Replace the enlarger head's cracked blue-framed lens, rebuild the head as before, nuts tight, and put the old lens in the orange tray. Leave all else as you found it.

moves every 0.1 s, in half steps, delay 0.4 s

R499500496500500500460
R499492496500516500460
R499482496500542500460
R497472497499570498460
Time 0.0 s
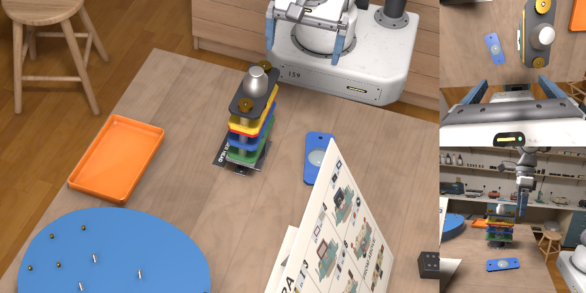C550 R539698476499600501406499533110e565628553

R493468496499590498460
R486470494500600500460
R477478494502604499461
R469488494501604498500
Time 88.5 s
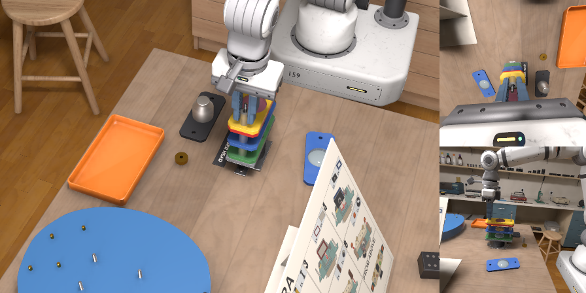C550 R513712450500600500407500536015e549638522

R497462497
R499434496
R493418498
R474420512
R453444526
R441498533
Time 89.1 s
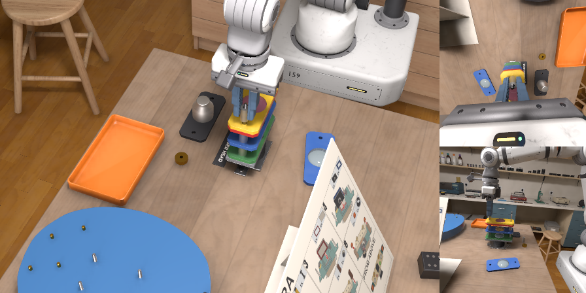C550 R513709450500600500407500536015e549637523

R440552532
R448586527
R457598523
R460602520
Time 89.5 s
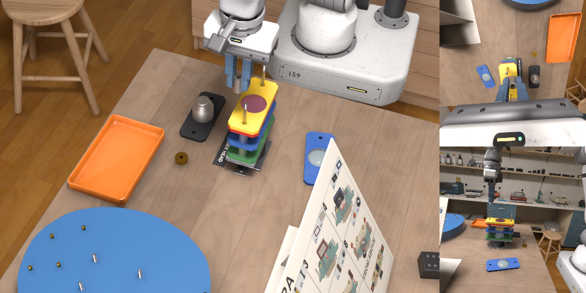C550 R508693453500600500407500536015e549636526

R460602520
R460602522
R464602519
R472600512
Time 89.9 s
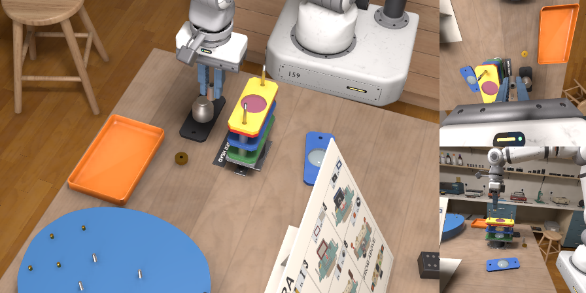C550 R499706460500600500407500536015e545637527

R481594507
R490568501
R495540497500502500500
R497522497
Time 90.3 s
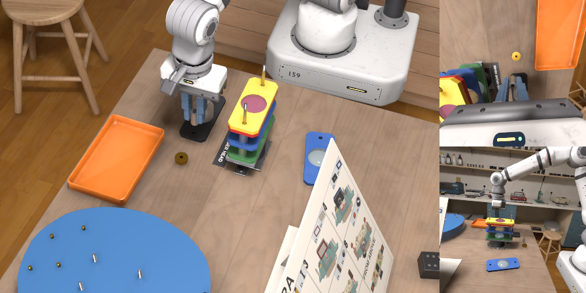C550 R490731465500600500407500536015e539640524

R497516497
hold
R497504497
hold
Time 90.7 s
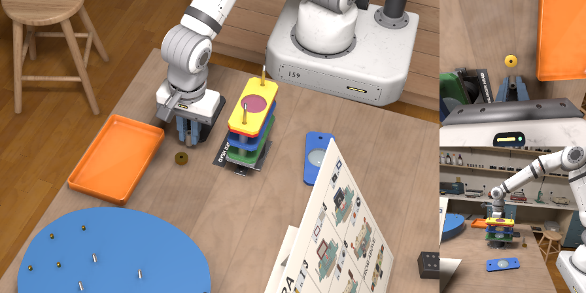C550 R488746467500600500407500536015e534643520

hold
R497502497
R497502497502500499517
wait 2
R497500497
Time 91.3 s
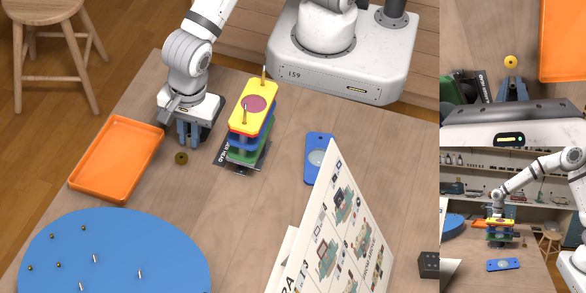C550 R488748467500600500407500537015e534644519

hold
hold
R496500495
R496494495
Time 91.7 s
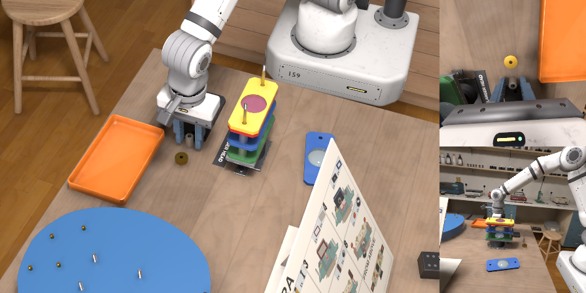C550 R488748467500600500407500537032e534644519

R497486497
R497474497
R497460497500500500540
R497434497
R499408496
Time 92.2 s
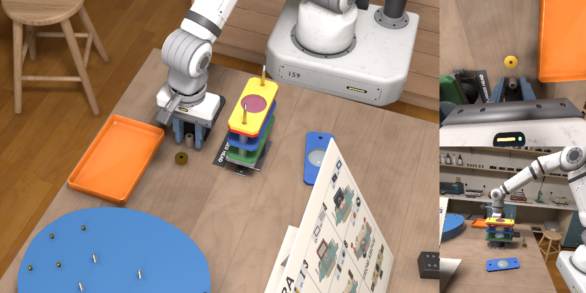C550 R488747466500600500407500537032e534644519

R503396495
R511396495499498498500
R525400493
R538406489
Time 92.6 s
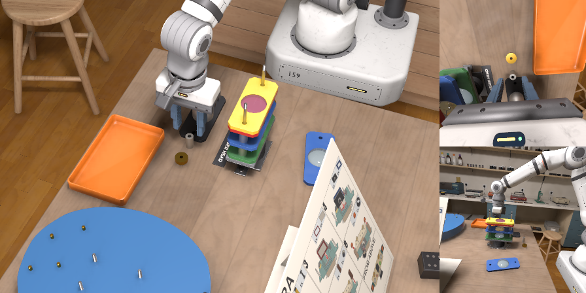C550 R488738467500600500407500537039e537641522

R552412487
R563420486
R573432485
R579450484
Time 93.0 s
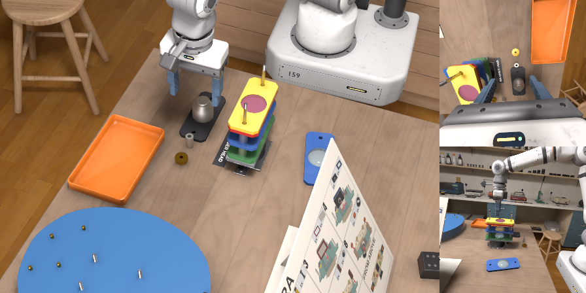C550 R493713466500600500407500536072e542637528

R570494484
R557538488
R531566491
R509572493
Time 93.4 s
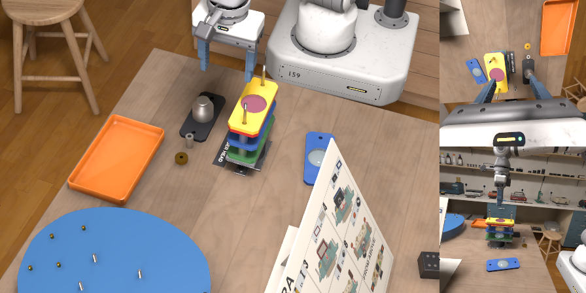C550 R507697464500600500407500536072e550633533

R499560496
R497540497
R497518497
hold
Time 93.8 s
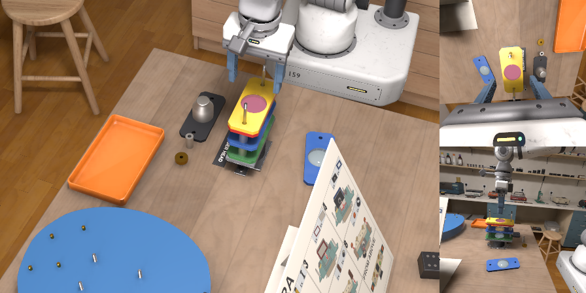C550 R518703462500600500407500536072e555632535

hold
hold
R498514494500502500496
R498528494
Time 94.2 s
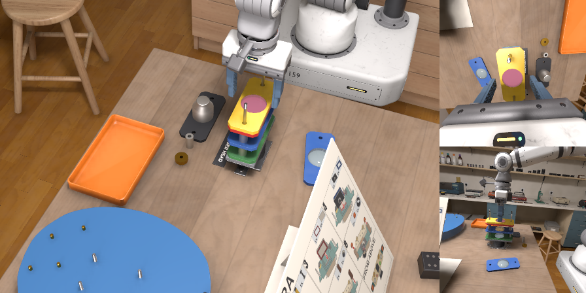C550 R518713462500600500407500536072e554633533

R496532495
R497526497
R497516497
hold
hold
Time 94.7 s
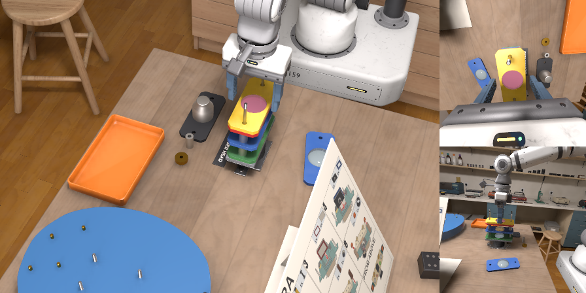C550 R518715462500600500407500537072e553633532

R499500496500500500460
R499500496500500500460
R499500496500500500460
R497500497500500500460
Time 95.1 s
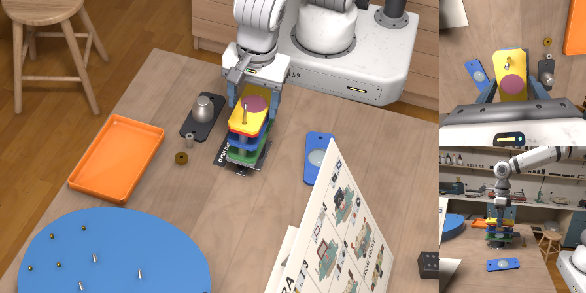C550 R518719462500600500407500537068e553634531

R497500497502500499490
R497500497502500499490
R497500497500500500490
hold
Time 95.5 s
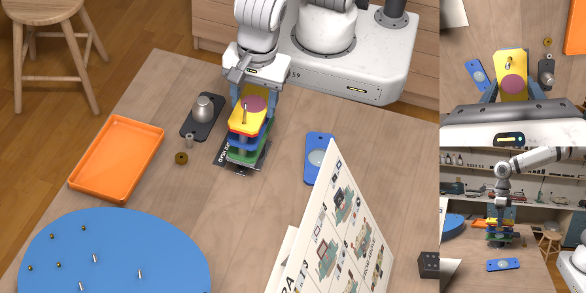C550 R518719462500600500407500537058e553633532

hold
hold
hold
R499488496
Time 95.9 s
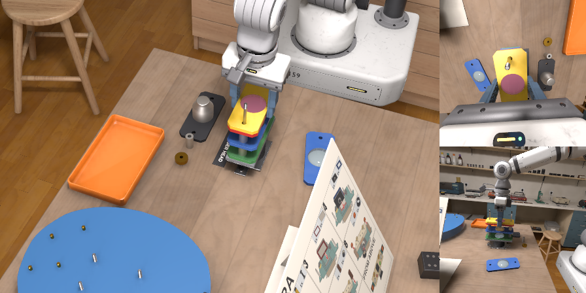C550 R518719462500600500407500537058e553633532

R499474496
R497454497
R496436495
R499424496
R496422499
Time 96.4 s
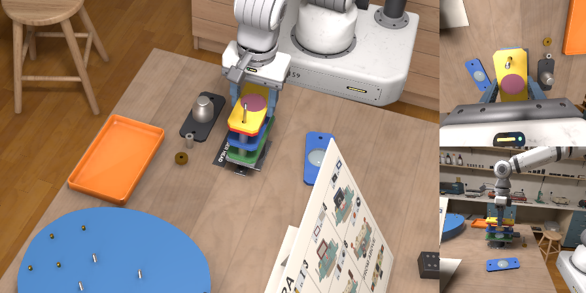C550 R518718462500600500407500537058e553633532

R477430513
R452446530
R436490545
R429536551
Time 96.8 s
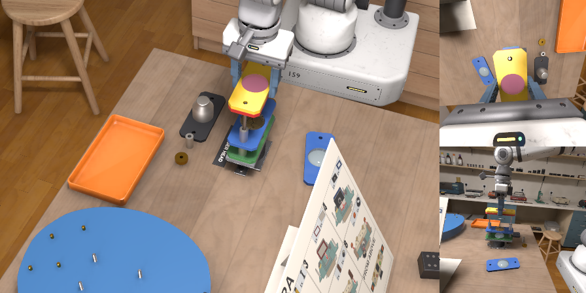C550 R518704462500600500407500537058e554632534

R431566549
R434576546
R435580543
R435580543
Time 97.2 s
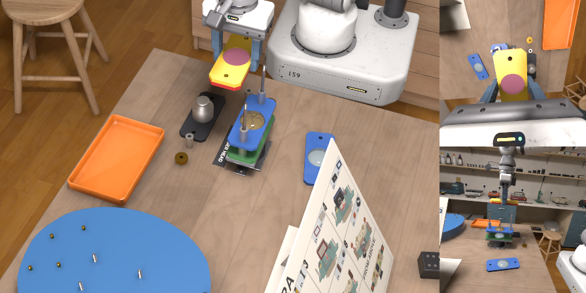C550 R510696469500600500407500537058e553632538

R436580545
R436580545
R436582545
R439582542
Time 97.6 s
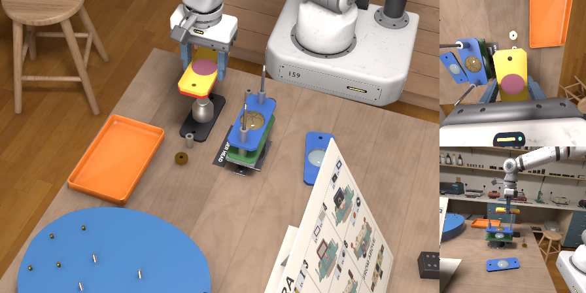C550 R496712479501600500407501537058e549632539

R455586532501502502500
R472586518
R485566506
R494538502
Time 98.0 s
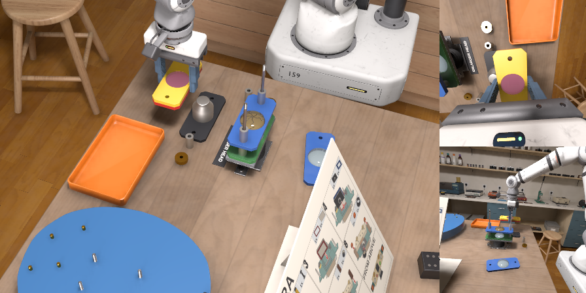C550 R481733491501600500407501537058e540635537

R498520499
R497514497
R495510497
hold
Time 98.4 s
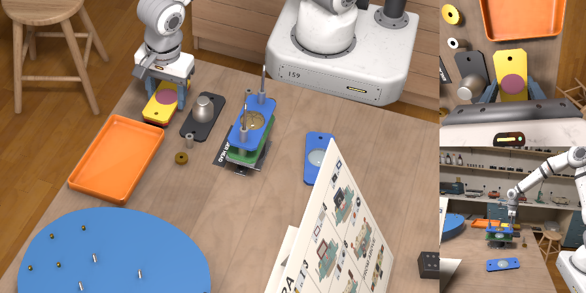C550 R476748494500600500407500537058e532639533

hold
R498502499
R498502499500500500510
hold
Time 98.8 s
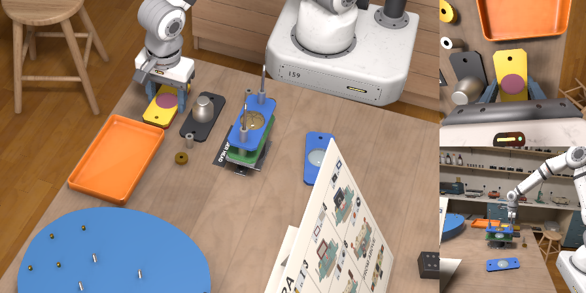C550 R476751494500600500407500537058e531640532

hold
hold
R497498497
R497480497
R499456496500500500464
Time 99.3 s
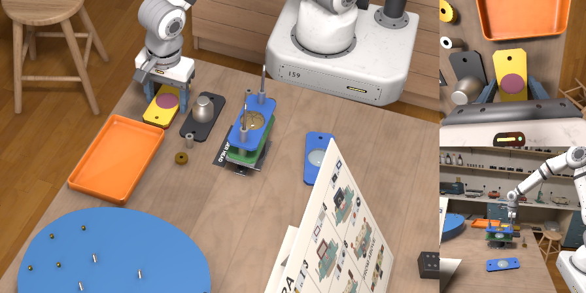C550 R476751495500600500407500537068e531640532

R507430494
R520414488
R540412478
R556418470501498498500
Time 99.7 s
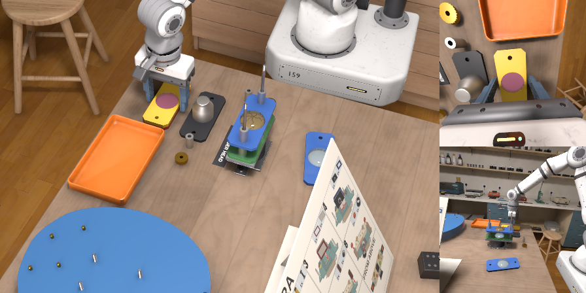C550 R476747495500600500407500537068e532639533

R563422467
R563422467
R564422469
R563422467
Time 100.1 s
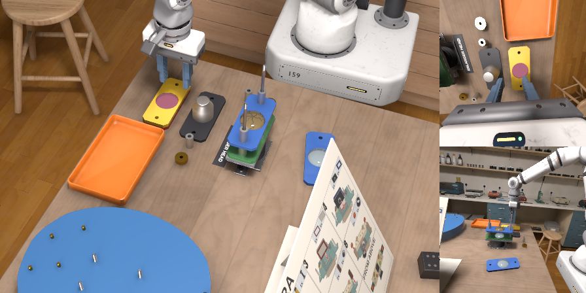C550 R483729492499600500407499537036e540634538

R563422467
R565424467
R571432465
R574450462
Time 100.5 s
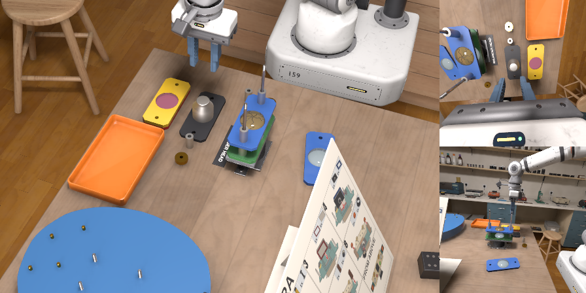C550 R496714486500600500407499537032e551631543

R567494466
R554540470
R530576481
R508592491
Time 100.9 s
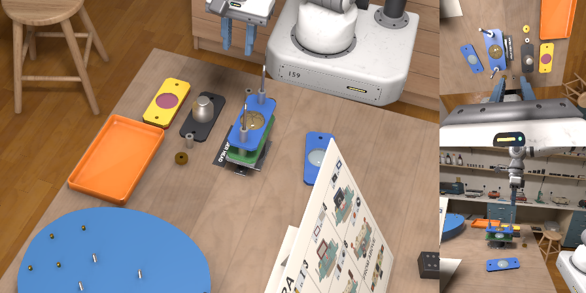C550 R511698479499600500407499537032e558629546

R497578497
R497554497
R499526496
hold
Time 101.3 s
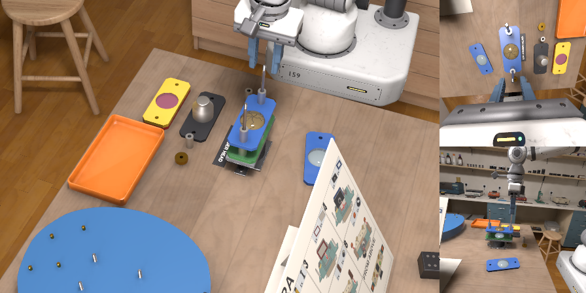C550 R523707474500600501407499537032e560629545

R497500497
hold
R497502497500500500494
R497512497
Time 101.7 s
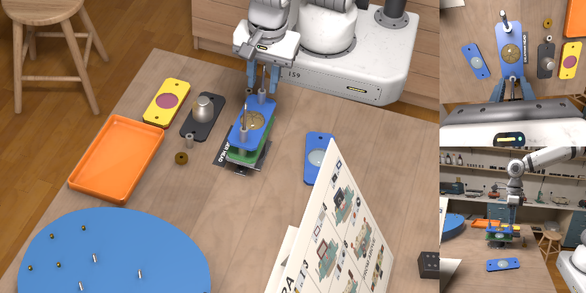C550 R523717474500600500407500537032e558630543

R497524497
R499528496
R499526496
R499516496
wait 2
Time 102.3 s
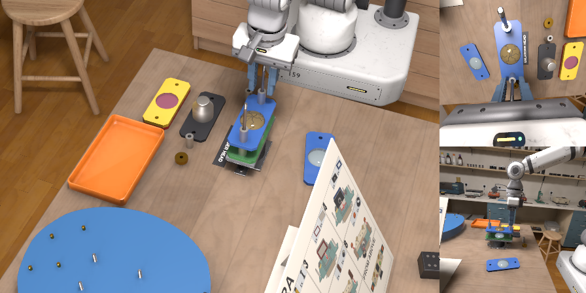C550 R523719474500600500407500537026e558630542

R497500497500500500474
R497500497
hold
hold
hold
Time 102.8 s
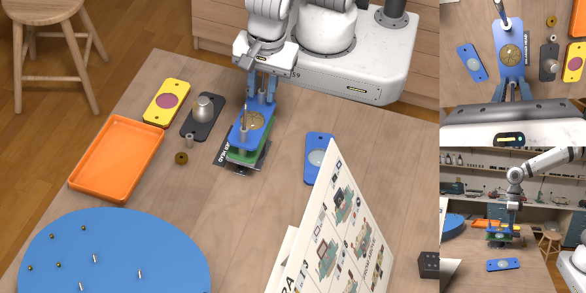C550 R523723474500600500407500537026e557630541

hold
hold
hold
R497482497
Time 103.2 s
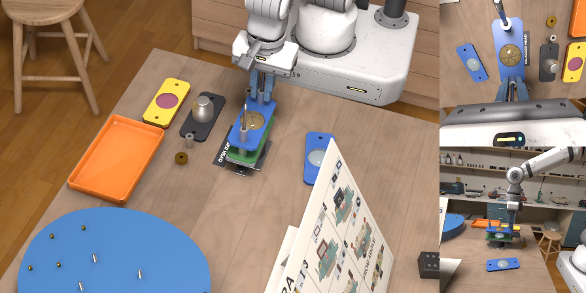C550 R523723474500600500407500537015e557630541

R499460496
R499432496
R497414497
R498402499
R502402501
R518418513
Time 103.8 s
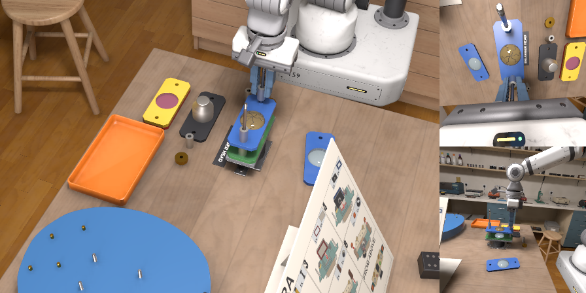C550 R523719474500600500407500537015e558630542

R537444527
R548498536
R545552535
R535586528
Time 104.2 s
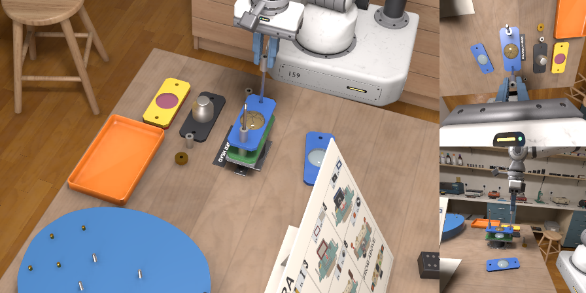C550 R523702474500600500407500537015e560629547

R526598520
R523602516
R521604515
R521602515
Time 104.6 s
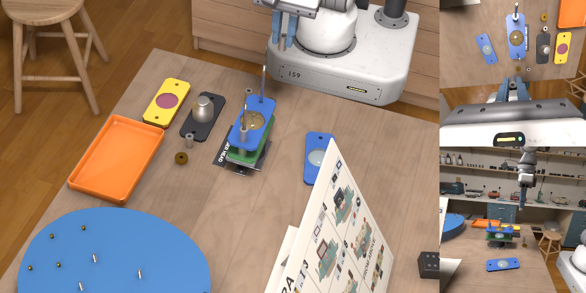C550 R532697482499600500407499537015e565628556

R521602515
R515598510
R507590504
R501564498
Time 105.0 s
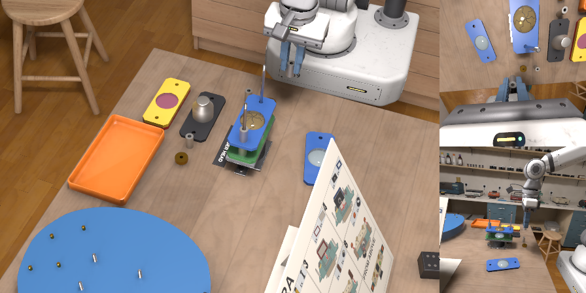C550 R538719487500600500407500537015e566628557

R499538496
R499522498
R499516496
hold
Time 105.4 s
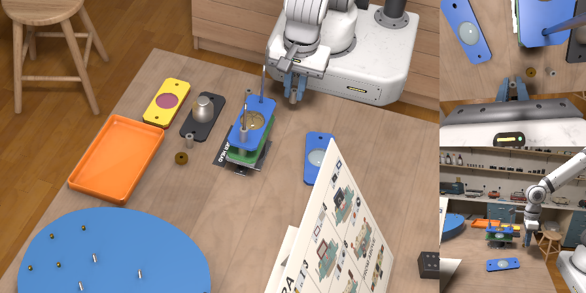C550 R541738490500600500407500537015e563628550

hold
hold
R499502496500500500517
hold
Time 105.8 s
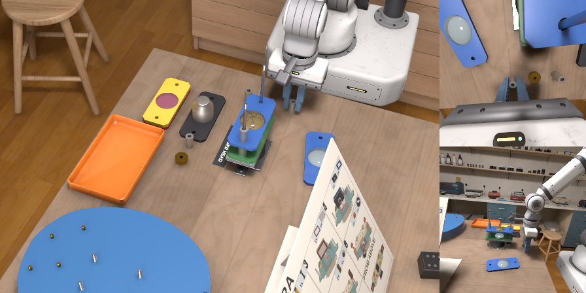C550 R541747490500600500407500537015e562629546

hold
hold
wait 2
R499496496
R499478498
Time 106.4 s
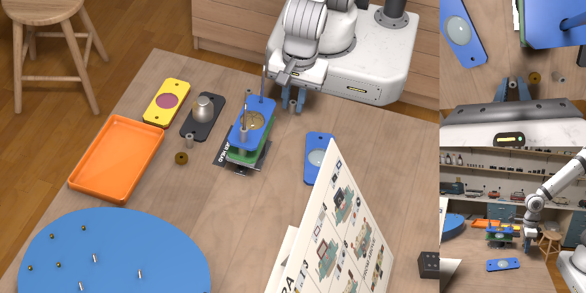C550 R541747490500600500407500537024e562629545

R499456498
R499426496
R496402495
R493392491
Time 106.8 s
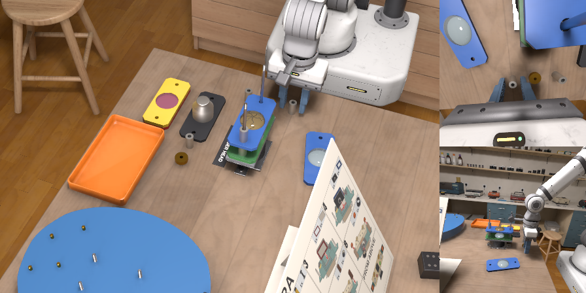C550 R542747490500600500407500537032e562629546

R489392482
R475398463
R464406448
R455416438
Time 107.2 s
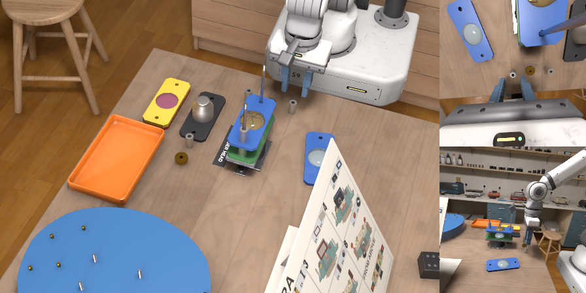C550 R541732490500600500407500537032e565628555

R449424429
R442438421
R438452414
R434472407
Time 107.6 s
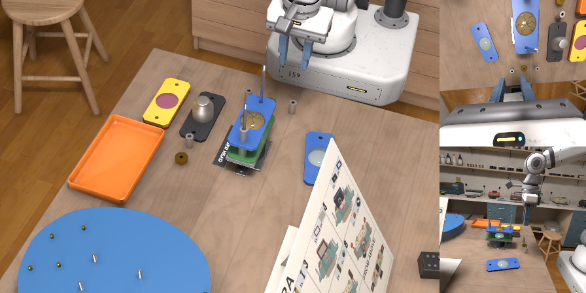C550 R537710483500600500407500537032e566628557

R434492407
R441522417
R453550437
R473576462
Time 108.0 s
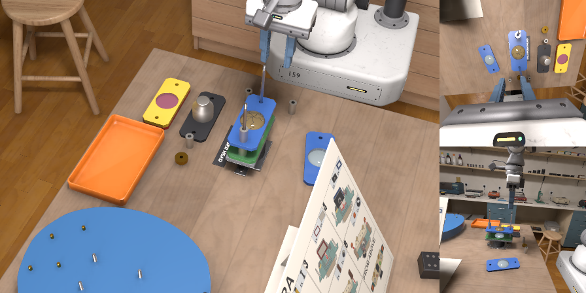C550 R526696468500600500407500537032e559630542

R489592484
R496580495
R497554497
R498526494
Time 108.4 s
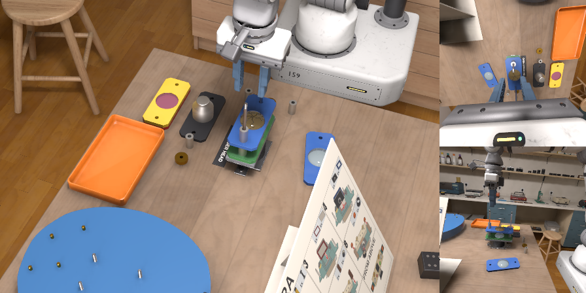C550 R515698453500600501407500537032e551636525

R499508496
hold
hold
R496512495500500500494
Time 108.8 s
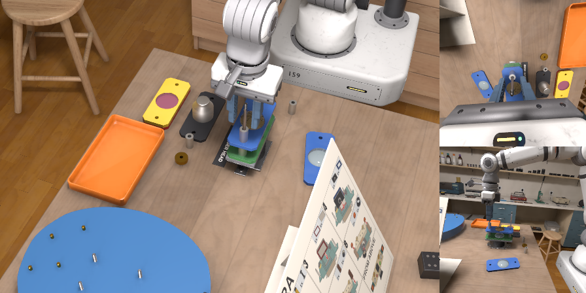C550 R513716450500600500407500537032e549638522

R497524497
R497530497
R498526494
R498516494
